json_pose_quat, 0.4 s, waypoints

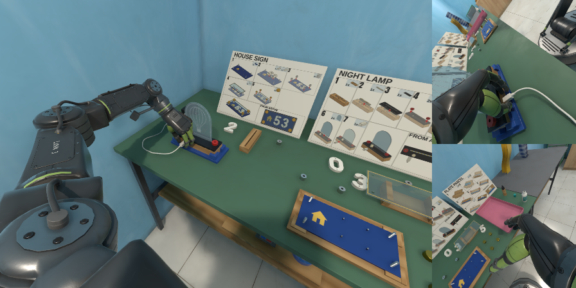R 322 -363 1107, 55 52 -65, 47 -84 -27, 96, tips 15 -12 123, 21 106 124, 4 106 125, -13 107 122, -28 104 102. L 443 508 820, 16 2 -99, -11 99 0, 25, tips 15 -27 124, 24 -66 125, 6 -67 126, -10 -41 64, -22 -40 58. Base. Head 39 41. Camera 85 53 1305, 59 47 -66, 63 -78 0
{"right": {"position": [0.322, -0.363, 1.107], "rotation": [0.222, -0.892, -0.173, -0.354], "gripper": 0.096, "thumb": [0.015, -0.012, 0.123], "index": [0.021, 0.106, 0.124], "middle": [0.004, 0.106, 0.125], "ring": [-0.013, 0.107, 0.122], "little": [-0.028, 0.104, 0.102]}, "left": {"position": [0.443, 0.508, 0.820], "rotation": [0.081, -0.054, 0.995, 0.006], "gripper": 0.025, "thumb": [0.015, -0.027, 0.124], "index": [0.024, -0.066, 0.125], "middle": [0.006, -0.067, 0.126], "ring": [-0.010, -0.041, 0.064], "little": [-0.022, -0.040, 0.058]}, "base": [0.000, 0.000, 0.000], "head": [0.678, 0.721]}

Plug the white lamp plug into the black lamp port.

{"left": {"position": [0.441, 0.508, 0.840], "rotation": [0.082, -0.055, 0.995, 0.006], "thumb": [0.015, -0.026, 0.124], "middle": [0.006, -0.067, 0.125], "ring": [-0.010, -0.040, 0.066], "little": [-0.022, -0.040, 0.059]}}
